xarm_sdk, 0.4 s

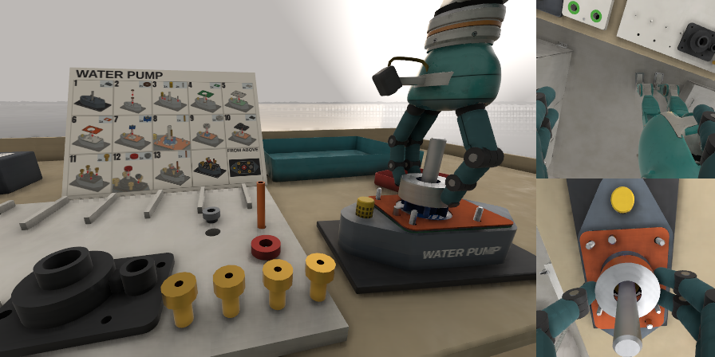R 328 -345 96, -1 -1 -100, 92 -39 -1, 50, tips 0 -33 145, 12 34 147, -12 34 146. L 344 275 398, 0 0 -100, 0 -100 0, 126, tips 0 75 145, 12 -74 147, -12 -74 147. Base. Head -29 18. Camera 190 -45 189, 83 -45 -31, -48 -88 0
right.set_servo_cartesian([328.2, -345.5, 95.8, -179.6, 0.6, 67.1])
right.set_gripper_position(340)
right.move_thumb(0.0, -33.4, 145.2)
right.move_index(11.5, 34.0, 146.6)
right.move_middle(-11.5, 34.1, 146.2)
left.set_servo_cartesian([343.8, 275.3, 397.7, 180.0, 0.0, 0.1])
left.set_gripper_position(850)
left.move_thumb(0.0, 75.1, 145.4)
left.move_index(11.5, -74.1, 146.5)
left.move_middle(-11.5, -74.1, 146.5)
base.move(0.0, 0.0, 0.0)
head.move(-28.6, 18.3)

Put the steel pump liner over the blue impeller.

right.set_servo_cartesian([328.2, -345.6, 86.0, -179.7, 0.6, 67.1])
right.set_gripper_position(239)
right.move_thumb(0.0, -17.8, 141.4)
right.move_index(11.5, 19.5, 143.8)
right.move_middle(-11.5, 20.6, 143.5)
left.set_servo_cartesian([343.7, 275.4, 397.7, 180.0, 0.0, 0.1])
base.move(0.1, 0.0, 0.0)
head.move(-28.4, 18.2)
